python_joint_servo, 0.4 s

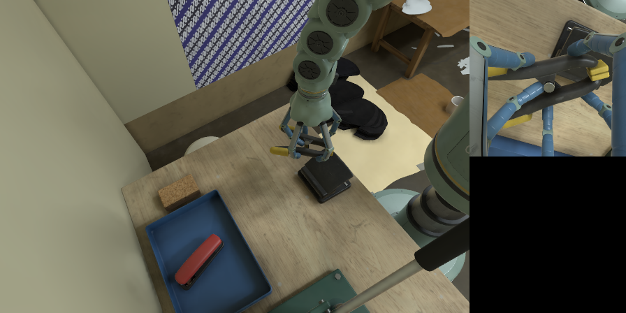R joints 50 16 -17 24 39 12 -115, 389 -264 122, -1 0 -100, 52 85 0, 66, tips 0 -35 191, 45 -15 191, 28 39 191, -20 28 191, -9 -3 184. Torso joints 262. Camera 681 66 774, -15 -52 -84, -88 47 -13
arm.servo_j([0.870, 0.284, -0.303, 0.422, 0.689, 0.210, -1.999])
arm.gripper.move(0.066)
arm.move_thumb(0.000, -0.035, 0.191)
arm.move_index(0.045, -0.015, 0.191)
arm.move_middle(0.028, 0.039, 0.191)
arm.move_ring(-0.020, 0.028, 0.191)
arm.move_little(-0.009, -0.003, 0.184)
torso.move(0.262)

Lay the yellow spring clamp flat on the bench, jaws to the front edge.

arm.servo_j([0.989, 0.333, -0.272, 0.361, 0.467, 0.228, -2.384])
arm.gripper.move(0.051)
arm.move_thumb(0.000, -0.013, 0.185)
arm.move_index(0.017, -0.005, 0.185)
arm.move_middle(0.007, 0.016, 0.185)
arm.move_ring(-0.002, 0.001, 0.180)
arm.move_little(-0.006, 0.001, 0.182)
